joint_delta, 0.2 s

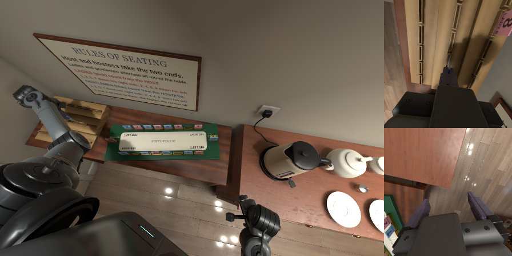R joints -28 13 -17 132 16 -103 49, 252 -204 936, 0 0 -100, -69 -73 0, 94. L joints 8 35 76 55 16 -91 16, 129 824 921, 0 0 -100, 93 36 0, 2. Torso joints 566. Base. Camera 207 31 1673, 31 20 -93, 55 -84 0

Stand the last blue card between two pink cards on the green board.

R500500502501500500498500 L484444463623531431518498 B500500500
